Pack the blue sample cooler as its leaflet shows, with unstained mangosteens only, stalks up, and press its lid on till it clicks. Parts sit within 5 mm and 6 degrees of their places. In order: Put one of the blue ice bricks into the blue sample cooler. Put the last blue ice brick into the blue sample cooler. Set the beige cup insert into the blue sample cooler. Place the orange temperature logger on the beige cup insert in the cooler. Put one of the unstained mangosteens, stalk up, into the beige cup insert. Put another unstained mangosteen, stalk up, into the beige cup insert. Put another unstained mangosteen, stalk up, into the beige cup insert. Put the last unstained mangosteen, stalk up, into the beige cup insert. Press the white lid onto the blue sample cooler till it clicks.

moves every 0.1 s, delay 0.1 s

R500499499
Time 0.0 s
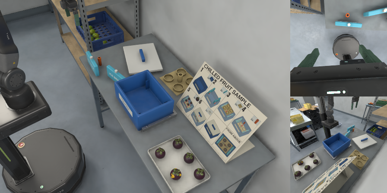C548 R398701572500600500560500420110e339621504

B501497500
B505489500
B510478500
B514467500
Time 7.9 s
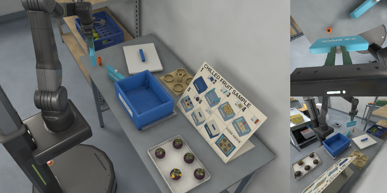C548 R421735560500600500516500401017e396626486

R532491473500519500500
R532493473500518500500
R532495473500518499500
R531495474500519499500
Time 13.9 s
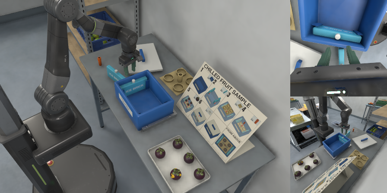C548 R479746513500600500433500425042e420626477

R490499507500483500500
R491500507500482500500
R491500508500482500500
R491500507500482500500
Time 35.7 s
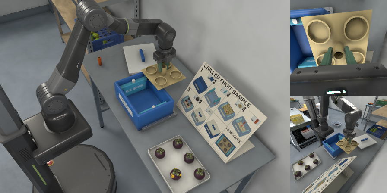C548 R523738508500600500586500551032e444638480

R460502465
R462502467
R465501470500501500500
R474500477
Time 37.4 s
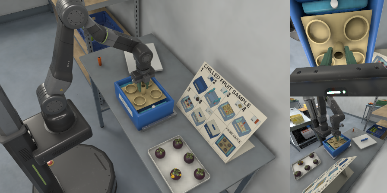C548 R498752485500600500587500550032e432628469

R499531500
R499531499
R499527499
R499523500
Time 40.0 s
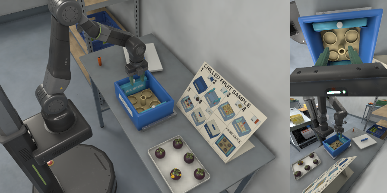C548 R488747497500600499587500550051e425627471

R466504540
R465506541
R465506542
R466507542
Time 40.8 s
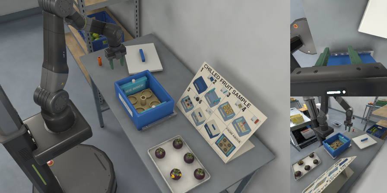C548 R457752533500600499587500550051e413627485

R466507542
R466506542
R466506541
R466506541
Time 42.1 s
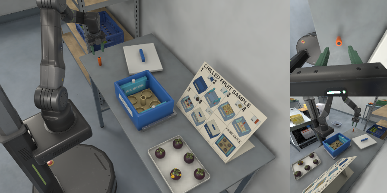C548 R426758572500600500587500550051e400637508

hold
R501499498
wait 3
R500505499
R499512500
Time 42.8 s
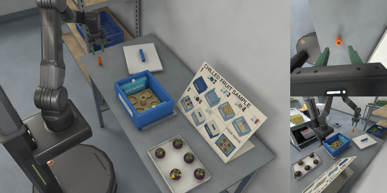C548 R426758572500600500587500550051e400637508

R499521501
R499526500
R500526499
R500522499
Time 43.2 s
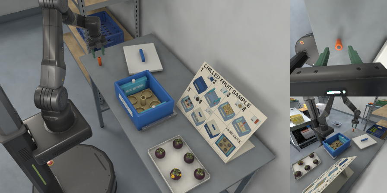C548 R426767573500600499587500550051e401641514

R500515499
R500510498
R500504498
hold
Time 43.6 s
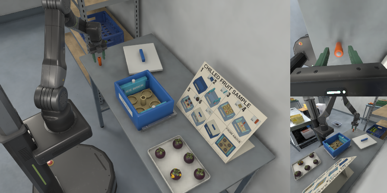C548 R426775572500600499587500550051e402645518

hold
R500499499500500500460
R500499499500500500460
R500499499501500500460
hold
R500499499500500500464
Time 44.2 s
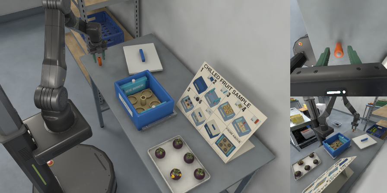C548 R426775572500600500587500550037e402645518

hold
hold
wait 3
R499494499
R500486499
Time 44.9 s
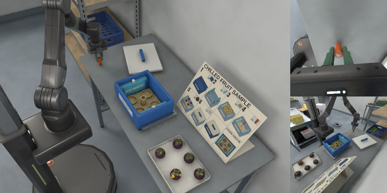C548 R426775572500600500587500550022e402645518

R501474498
R502464496
R505456492
R510452487
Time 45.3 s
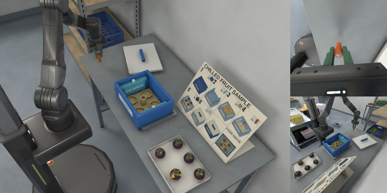C548 R426764572500600500587500550022e401640512

R515454480
R519460474
R525468468
R529475464
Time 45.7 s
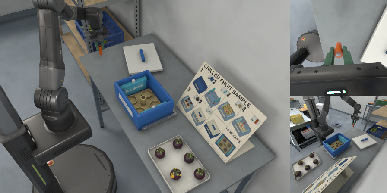C548 R434743562500600500587500550022e402629493

R532484460
R533491458
R534496457
R534498457
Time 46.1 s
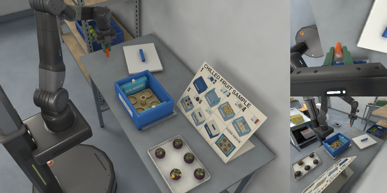C548 R448737545499600500587500550022e406625481

R535499457
R535500456
R535500456
R535500456
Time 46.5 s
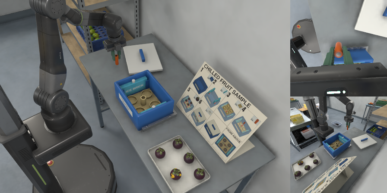C548 R464737526499600500587500550022e410623474

R535500456
R535500457
R535500457
R535501457
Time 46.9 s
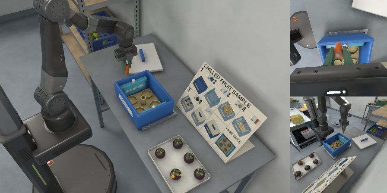C548 R477737510499600501587500550022e414623470

R534504457
R532510460
R526520468
R519527477
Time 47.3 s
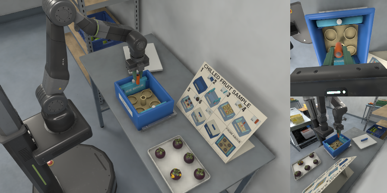C548 R493740489499600501587500550022e425626467

R511526487
R504521495
R500512499
hold
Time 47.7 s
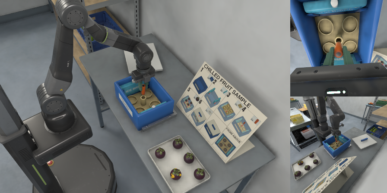C548 R498750485499600500587500550022e432628469

hold
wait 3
R498499500
R498499501
hold
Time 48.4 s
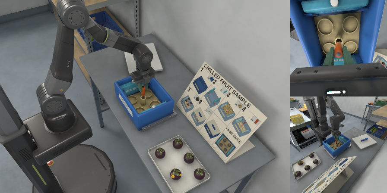C548 R498751485500600500587500550022e432629469

hold
hold
R499507500
R499514500
R499515500
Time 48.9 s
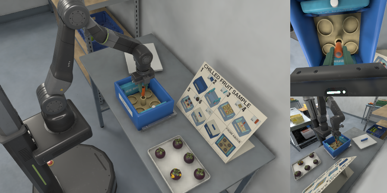C548 R497753485500600500587500550022e433629470

R499512500
R499510500
R499509499
R499509499
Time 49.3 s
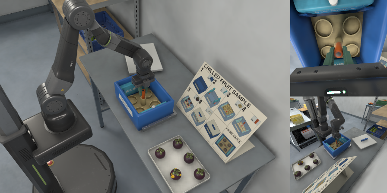C548 R498759485500600500587500550022e436631472

R499510500
R499510500
R499508500
R499504500
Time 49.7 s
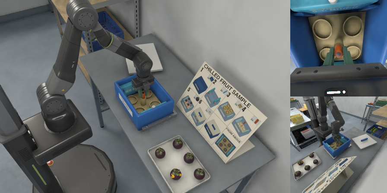C548 R498763485500600500587500550022e439633473

hold
hold
R499500499500500500516
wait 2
R499500500
hold
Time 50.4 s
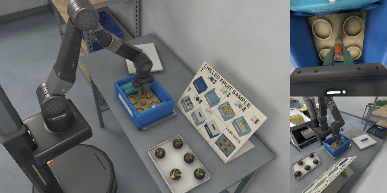C548 R497764485500600500587500550023e440633473

hold
R499495500
R499488500
R500478499500501500533
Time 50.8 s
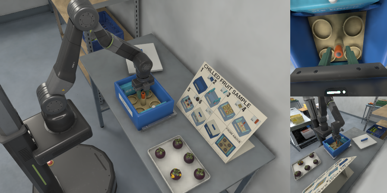C548 R497763485500600500587500550038e440633473

R501469497500503500500
R505468490500507500500
R511473481501512500500
R515482474501515500500
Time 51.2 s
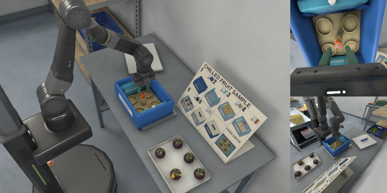C548 R499750482500600500590500543056e433629467

R517491471501517500500
R518498470501518501500
R517501471501517501500
R516502472500517500500
